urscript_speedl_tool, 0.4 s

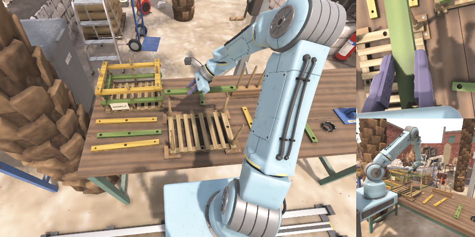R 48 535 552, -67 74 -7, -9 1 100, 25. Base. Head -6 54. Camera 755, 0 81 58, 100 0 0

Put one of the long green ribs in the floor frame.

speedl(in_tool([-0.022, 0.002, 0.026, 0.00, -0.02, 0.00]), a=5)
rq_move(195)
set_base([0.000, 0.000, 0.000])
set_head([0.00, 0.00])
